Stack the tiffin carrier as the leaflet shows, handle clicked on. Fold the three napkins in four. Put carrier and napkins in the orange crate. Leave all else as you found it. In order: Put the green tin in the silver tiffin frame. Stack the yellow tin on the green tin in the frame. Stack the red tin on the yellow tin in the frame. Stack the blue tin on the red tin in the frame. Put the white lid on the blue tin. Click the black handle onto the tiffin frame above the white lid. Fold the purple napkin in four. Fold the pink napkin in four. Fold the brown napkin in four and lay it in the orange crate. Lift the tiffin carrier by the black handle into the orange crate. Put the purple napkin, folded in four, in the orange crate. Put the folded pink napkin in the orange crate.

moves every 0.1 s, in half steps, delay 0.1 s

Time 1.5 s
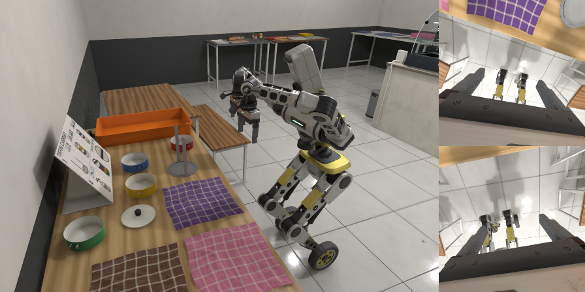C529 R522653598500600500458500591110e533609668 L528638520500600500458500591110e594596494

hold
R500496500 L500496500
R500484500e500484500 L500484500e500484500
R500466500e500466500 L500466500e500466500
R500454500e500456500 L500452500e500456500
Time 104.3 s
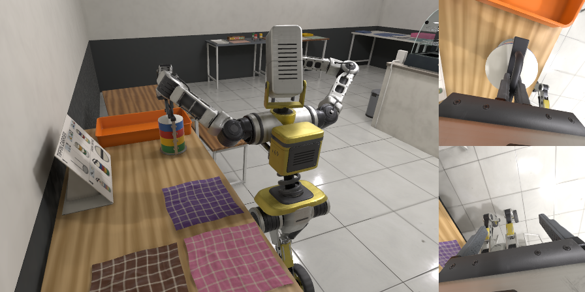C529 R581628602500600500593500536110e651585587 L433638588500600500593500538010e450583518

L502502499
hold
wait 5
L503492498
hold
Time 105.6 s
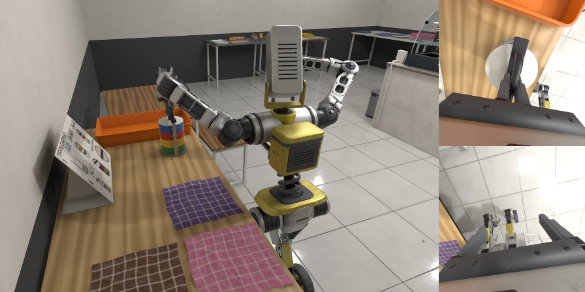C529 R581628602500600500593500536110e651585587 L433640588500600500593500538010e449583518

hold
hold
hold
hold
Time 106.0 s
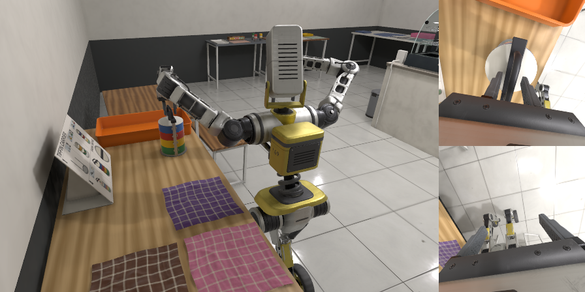C529 R581628602500600500593500536110e651585587 L434639588500600500593500537039e449583518

hold
hold
hold
L498502501
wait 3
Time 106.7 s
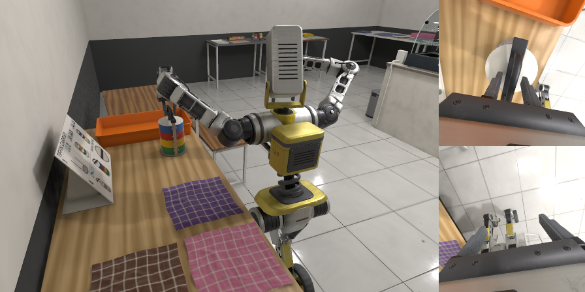C529 R581628602500600500593500536110e651585587 L433640588500600500593500537039e449583518

L500462500500500500505
L500426500500500500510
L500408500
L500416500
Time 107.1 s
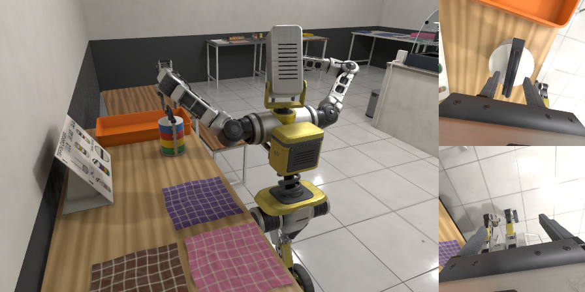C529 R581628602500600500593500536110e651585587 L433630588500600500593500537049e451581518

L500446500
hold
hold
hold
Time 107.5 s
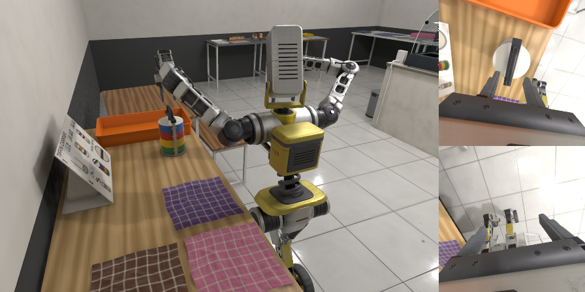C529 R581628602500600500593500536110e651585587 L433621588500600500593500537049e454578520

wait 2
B500500503
B499500510
L500500500 B498500517
B497500524
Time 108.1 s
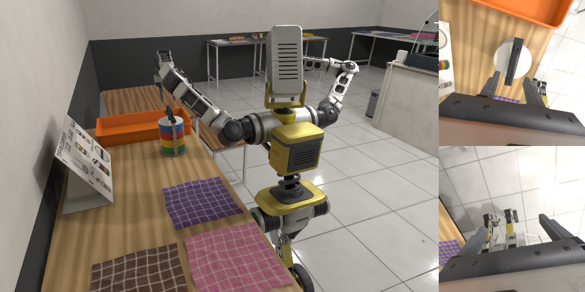C529 R580628602500600500593500538110e650585588 L432621587500600500592500538049e454578519

L499500498 B496500531
B495500538
R497500499 B494500544
B494500549
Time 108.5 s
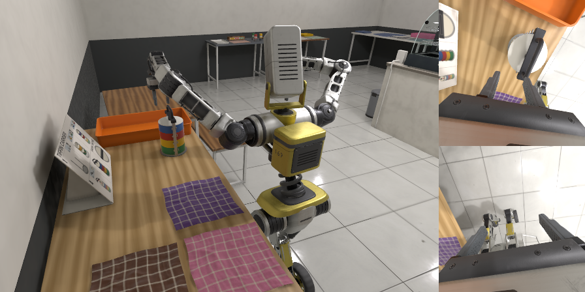C529 R573628602500600500590500544110e643585594 L427621575500600500589500545049e453578507

B493499555
L499500498 B492499561
B491499566
L501498497500498500500 B491500570
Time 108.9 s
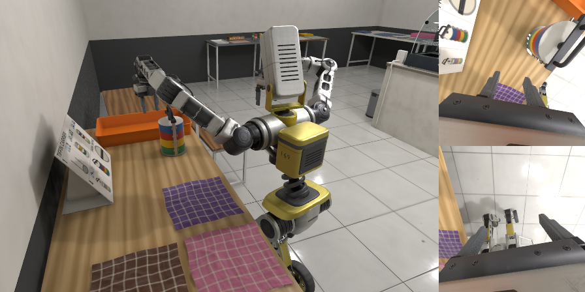C529 R557628599500600500581500559110e628585602 L418621547500600500580500560049e455578487

B491500573
L500500500 B490499577
B490499580
B489499583
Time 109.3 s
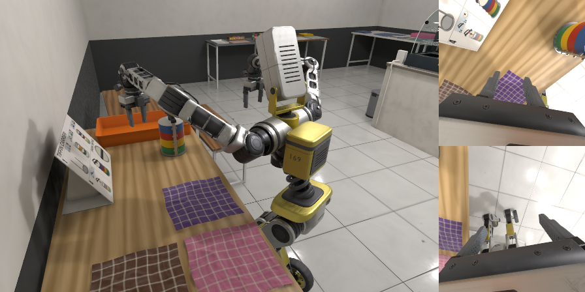C529 R538628591500600500566500575110e607585610 L414621510500600500565500576049e463578460

B489499585
B489499586
R500500500 B489499586
L500500500 B489499586
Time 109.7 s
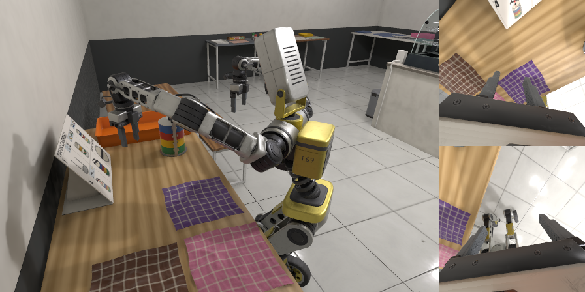C529 R522628579500600500548500588110e581585613 L418621474500600500547500588049e480578432

B489499585
B489499584
B489500583
B490500581
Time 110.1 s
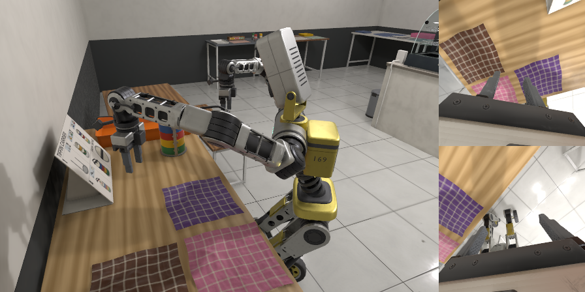C529 R504628560500600500521500598110e555585609 L434621429500600500520500598049e503578408

B490499578
B491499574
B491499570
B492500565
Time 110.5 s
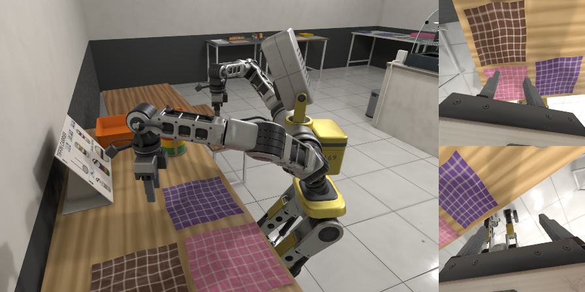C529 R495628540500600500498500600110e533585600 L457621396500600500497500600049e528578392

B492500561
B493500556
L499500503 B493499550
R501500502 B494499543
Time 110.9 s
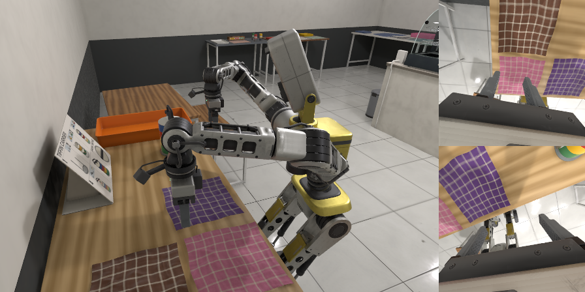C529 R491628523500600500480500598110e517585589 L480621375500600500478500598049e551578384

B495500537
L498500501 B496500531
B497500525
B498500517
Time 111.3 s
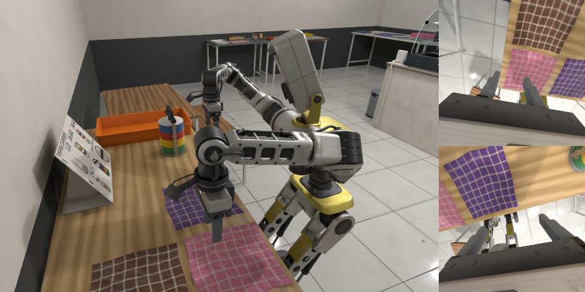C529 R490628513500600500469500595110e508585582 L496621365500600500467500594049e565578382

R499500503 L497498502500502500500 B499500510
L498500501
hold
hold
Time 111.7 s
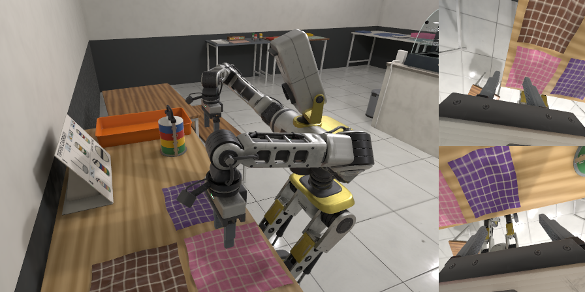C529 R490628510500600500465500594110e506585579 L501621362500600500465500594049e569578381

hold
R500498500 L500498500
R500488500e500488500 L500488500e500488500
R500470500e500470500 L500470500e500470500
R500454500e500456500 L500454500e498458501
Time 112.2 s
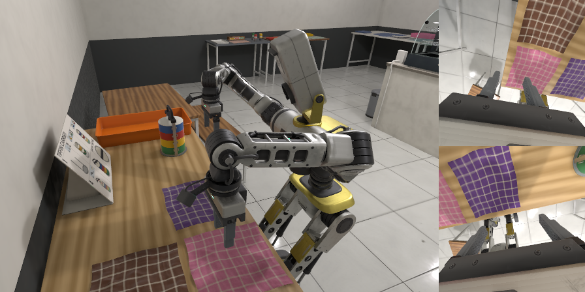C529 R490627510500600500465500594110e506584579 L501620362500600500465500594049e569577381

R500448500e501454497 L500448500e499454503
R500450500e501456497 L500450500e499456503
R500458500e500458500 L500458500e500458500
R500472500e498462501 L500472500e502462496
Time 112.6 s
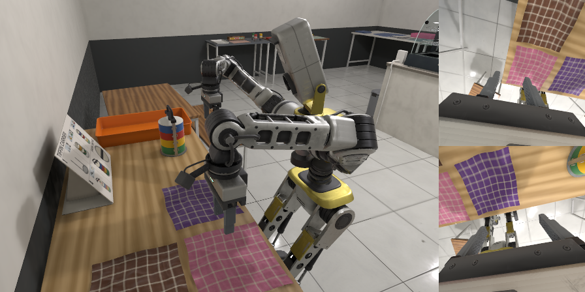C529 R490617510500600500465500594110e506575579 L501609362500600500465500594049e569568382

hold
hold
hold
hold
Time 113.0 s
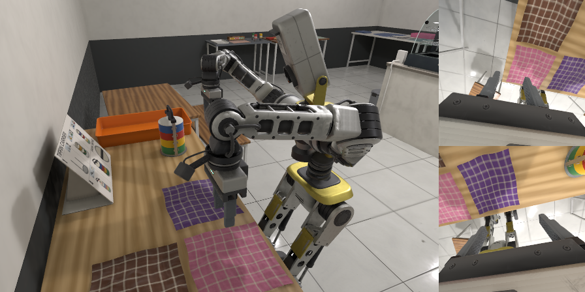C529 R490613510500600500465500594110e506570579 L501606362500600500465500594049e569563381

hold
hold
L502498499
L506498494
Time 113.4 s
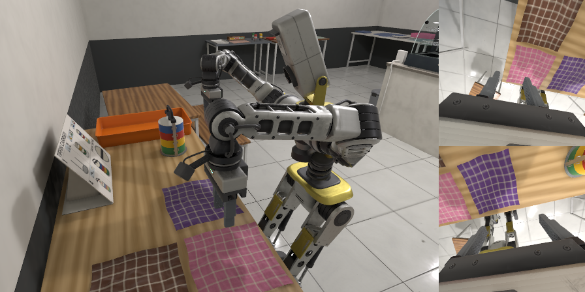C529 R490613510500600500465500594110e506570579 L501606362500600500465500594049e569563381

L511496487499500503500
L515494482499498505500
L519492477499498505500
L526492473499498505500
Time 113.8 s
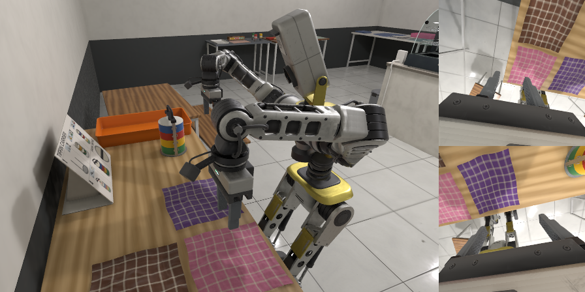C529 R490613510500600500465500594110e506570579 L503605359497600499464500593049e572563380

L530490469499498505500
L536490466498498508500
L541492463499498510500
L544496461499498510500
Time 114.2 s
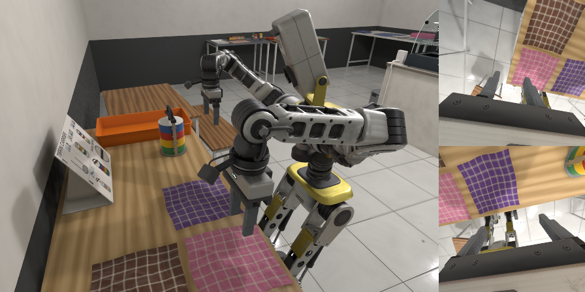C529 R490613510500600500465500594110e506570579 L510603352492600498463499593049e579564377

L546498460499500510500
L547502461498500513500
L548506463499500514500
L549510465500502516500
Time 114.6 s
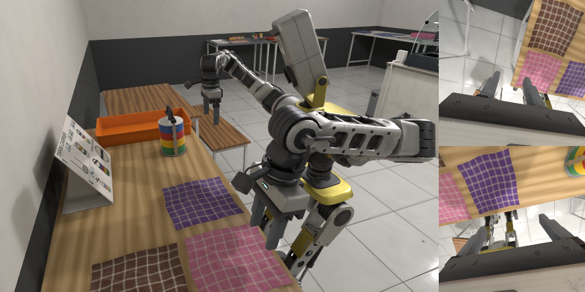C529 R490613510500600500465500594110e506570579 L520603344483599497463496593049e592567372

L545516469500502516500
L542522476500504516500
L535530484501504518500
L528540493507502519500
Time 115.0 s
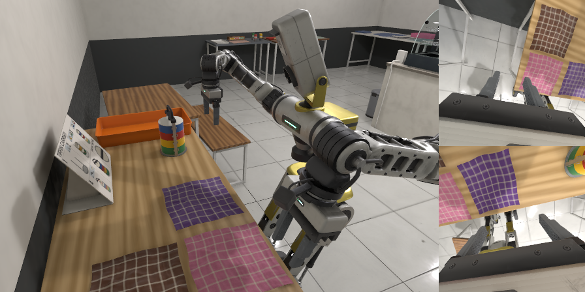C529 R490613510500600500465500594110e506570579 L529607338471596498466492594049e606576368

L520556507514500517500
L511570523521496513500
L505580541531492510500
L501584557537490508500
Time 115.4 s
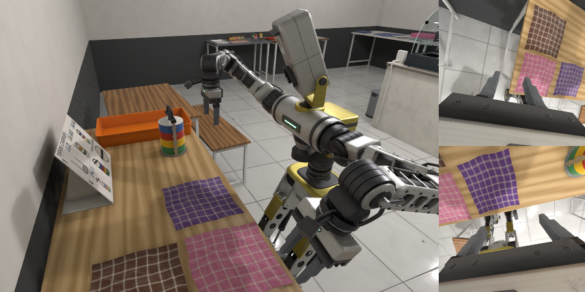C529 R490613510500600500465500594110e506570579 L533619341460591508466477591049e615594365

L494582570542490508500
L489576580541490506500e509604508
L485568590542492505500e502610515
L481558599543496507500e494610522
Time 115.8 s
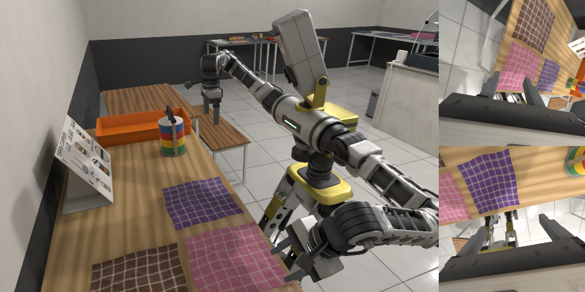C529 R490613510500600500465500594110e506570579 L531636356453583531462450577049e619614365

L477550604543500507500e487606529
L465546603540506509500e469606534
L446548594535516512500e447596533
L431550580525526515500e427574526
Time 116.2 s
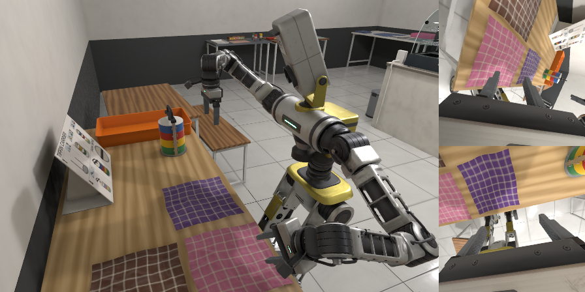C529 R490613510500600500465500594110e506570579 L525647378449567555467426559049e616638371

L424546572515532514500e417552520
L422540577509534516500e411536517
L422532585505536516500e409526518
R500500500 L422526593500538516500e404516518
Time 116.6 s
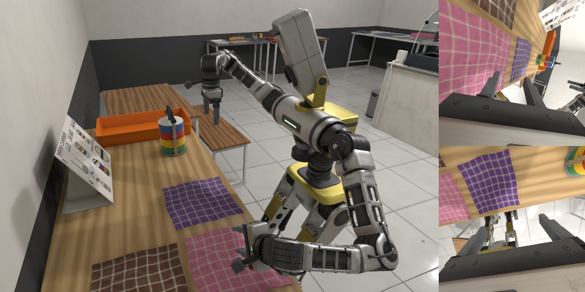C529 R490613510500600500465500594110e506570579 L508657395458554573489417555049e598650375

L425518599496542516500e401504520
L432512602491542517500e401494520
L437508603488542516500e402484522
L445506601484544516500e406476525
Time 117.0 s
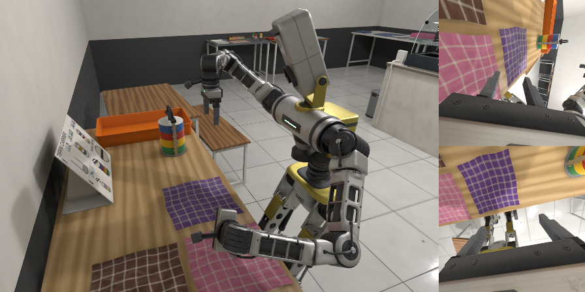C529 R490613510500600500465500594110e506570579 L494660413474553581513419557049e577652380

L452504597482544517500e409466527
L460502590480542516500e415458529
L464502581475540517500e419452528
L469504571472540516500e425448530
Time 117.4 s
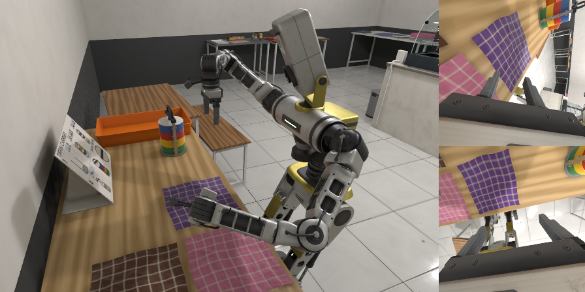C529 R490613510500600500465500594110e506570579 L483661437495563578544432558049e557645385

L472504560470538515500e433444532
L475502549470534515500e440442532
L477500536468532516500e448440530
L477500525467530515500e454440532
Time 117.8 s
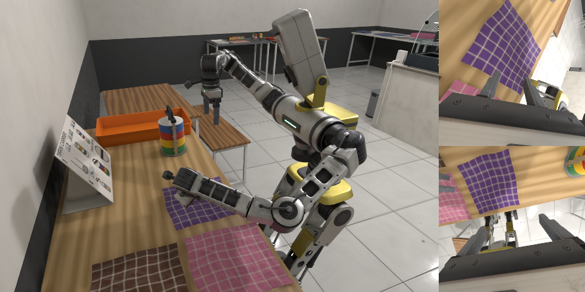C529 R490613510500600500465500594110e506570579 L477661449507579561567451556049e542633392

L477498516467528515500e459442533
L477496509468526512500e466442533
L478494501468524512500e469444534
L478490494470522513500e475444528
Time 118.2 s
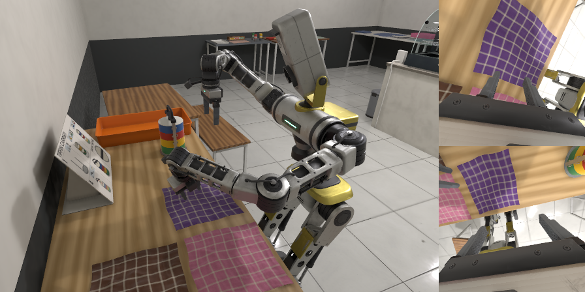C529 R490613510500600500465500594110e506570579 L472661452509592539582471550049e533620399

L478488490472518512500e484450523
L479486487474514511500e483458526
L480486486475514510500e486462524
L482486485477512509500e490466522
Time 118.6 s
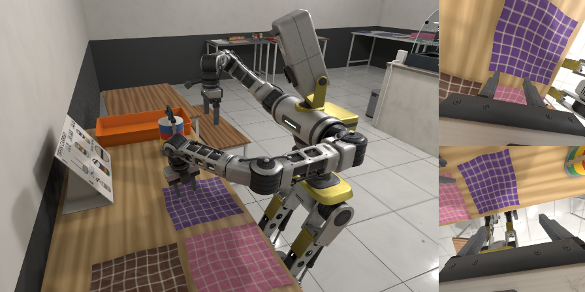C529 R490613510500600500465500594110e506570579 L467658450505598518590488543049e528610405

L485486486481510507500e494470517
L486486487484508505500e496476516
L490488490487506505500e497480511
L492492493490504503500e497484511
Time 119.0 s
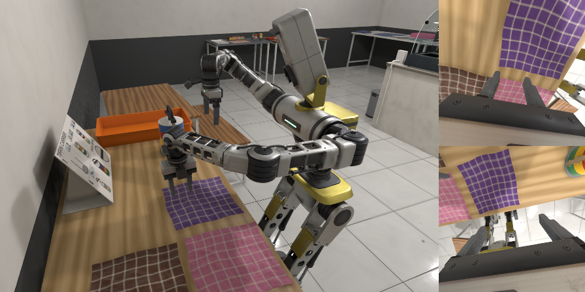C529 R490613510500600500465500594110e506570579 L464656447502600505593496538049e527603409

L495494496494502501500
hold
L499500498498500501500
hold
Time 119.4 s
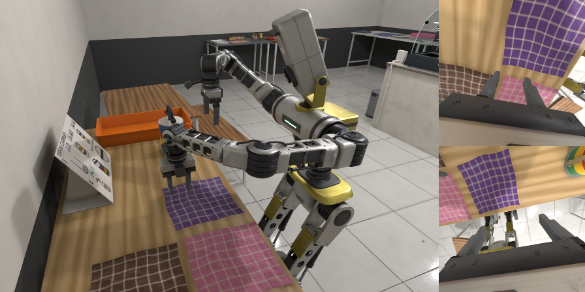C529 R490613510500600500465500594110e506570579 L463654446500600500593500536049e526601411

hold
hold
R495506499500504500500 L500502500
R492512498500510500495 L500506500
R486520496500516500500 L500510500
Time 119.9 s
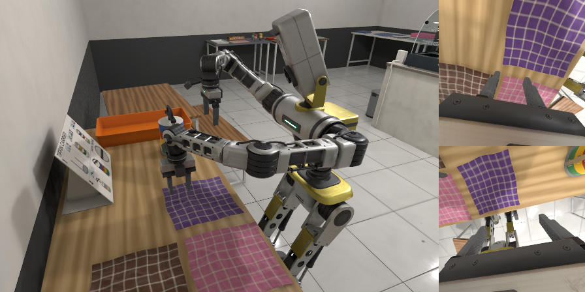C529 R489614510500600500467500594107e506570579 L463655446500600500593500536049e526601411

R481526495500522500495 L500514500
R474534492500528500500 L500516500
R472538491500530500495 L500518500
R469540490500532500500 L500518500
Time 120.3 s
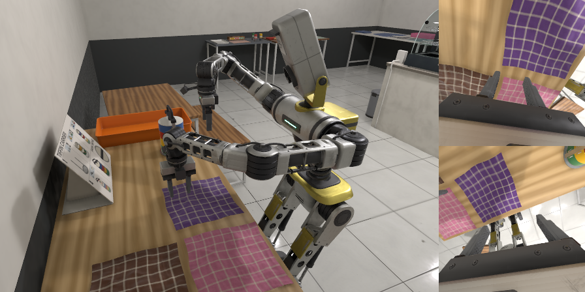C529 R485620509500600500484500599095e504572578 L463658446500600500593500536049e526603411

R470540492500534500495 L500520500
R470542492500534500500e490502487 L500520500
R469542490498534501494 L500520500
R469540490499534503500 L500518500
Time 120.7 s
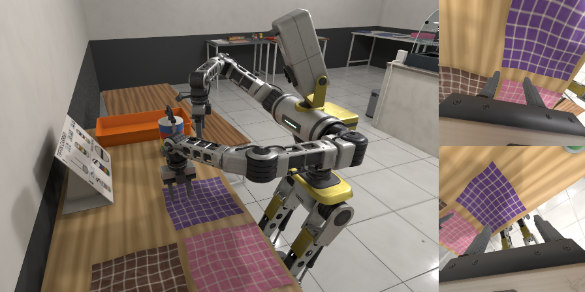C529 R478629507501600500509500600084e501573575 L463662446500600500593500536049e526605411

R470542492500534500495 L500520500
R470542492500532500500 L500520500
R470540492500532500495 L500520500
R469540490501534502500 L500518500
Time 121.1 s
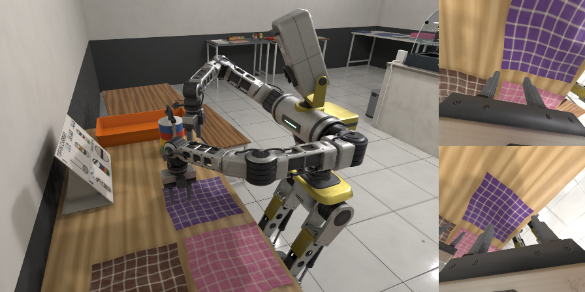C529 R472638505501600500533500594074e498575572 L463666446500600500593500536049e526607411

R469540490498534501495 L500520500500500500497
R471542489498532501500 L500520500
R470542492500532500495 L500520500
R470540492500534500500e486508476 L500518500
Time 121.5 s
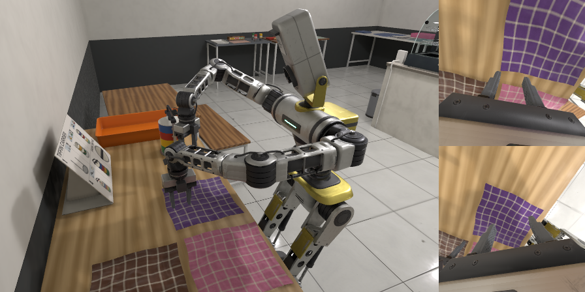C529 R466645503500600500553500585069e495578568 L463670446500600500593500536046e526609411

R470540492500534500495e488506475 L500520500
R470542492500534500500 L500520500
R469542490501534502495 L500520500
R469540490499532503500e484526480 L500518500
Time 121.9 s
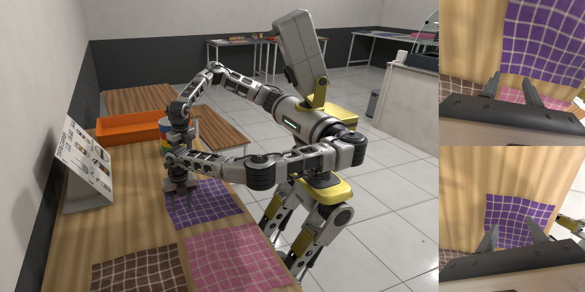C529 R459656501501600500575499567054e492580562 L463674446500600500593500536046e526612411

R472540491498532501495e482536485 L500518500
R470542492500534500500e485532481 L500520500
R469544490500532500497 L500520500
R468554489500526500500 L500520500
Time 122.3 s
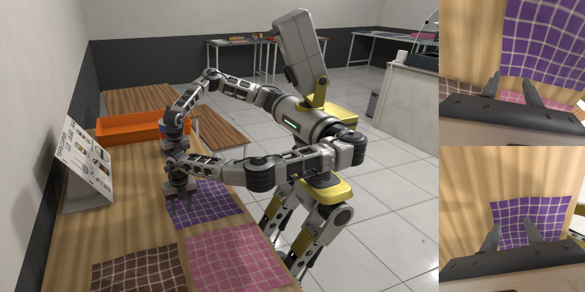C529 R452664499500600500589500546046e488586558 L463679446500600500593500536046e526614412

R468564489500518500500 L500518500
R471566489499510503500 L500518500
R475558489 L500514500
R482546492 L500510500
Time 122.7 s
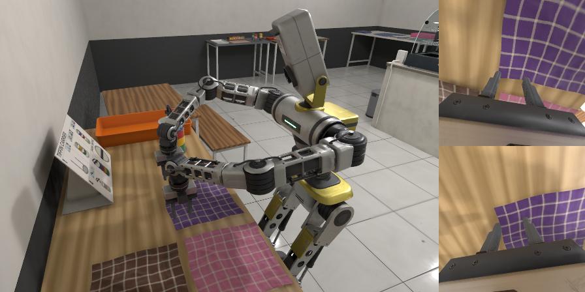C529 R446676497500600500593500536046e485594551 L463682446500600500593500536046e526616412

R488532495 L500506500
R494516497 L500504500
hold
hold
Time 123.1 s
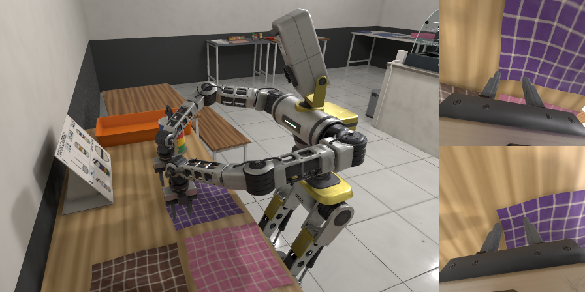C529 R443683495499600500593501536046e484599548 L463684446500600500593500536046e526617413

hold
R500506500 L500506500
R500514500 L500512500
R500524500 L500522500
R500528500 L500526500
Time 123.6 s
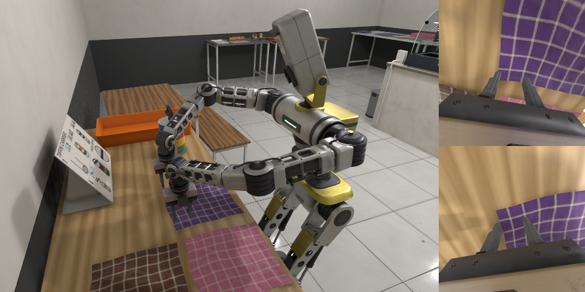C529 R444685495499600500593501536046e484600547 L463685446500600500593500536046e526618413

R500530500 L500530500e500508507
R499530503 L500528500
R501524502 L500522500
R500518500 L500516500
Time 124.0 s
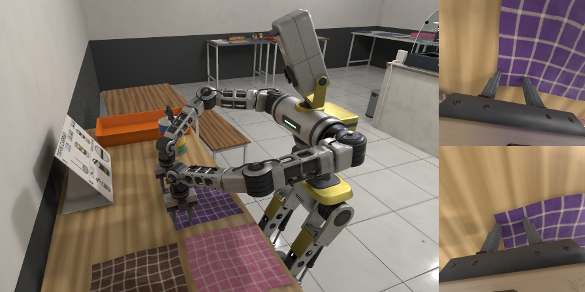C529 R443691496499600500593501536046e484603546 L463691446500600500593500536046e526620414

L500508500
hold
R500504500
hold
R500504500500500500493 L500504500500500500493
hold
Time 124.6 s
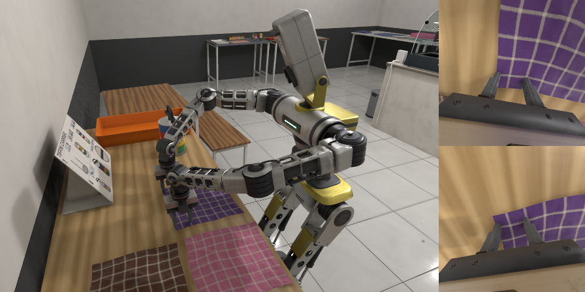C529 R443693495499600500593501536046e483605546 L463693446500600500593500536046e526621415

hold
hold
R500504500500500500494 L502504499500500500493
hold
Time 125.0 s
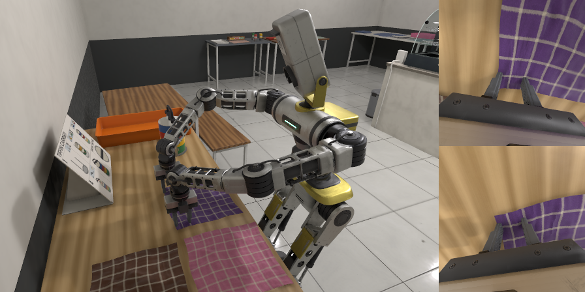C529 R443693495499600500593501536033e483605546 L463693446500600500593500536032e526621415

L500504500
hold
hold
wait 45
R500504500500500500493 L500504500500500500494
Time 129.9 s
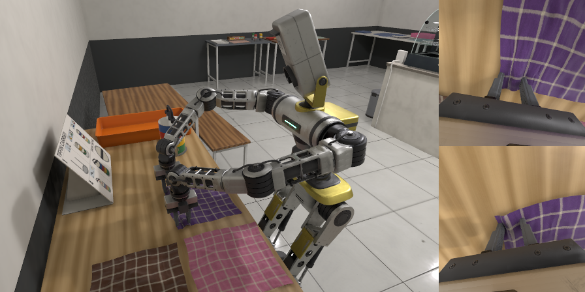C529 R443693495499600500593501536033e483605546 L463693446500600500593500536032e526621415

hold
hold
hold
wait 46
R500504500499500498493 L500504500500500500493
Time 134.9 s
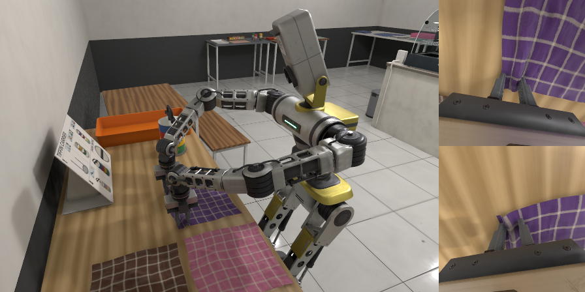C529 R443693495499600500593501536026e483605546 L463693446500600500593500536026e526621415

hold
hold
hold
R501504502500500500494 L500504500502500499493
hold
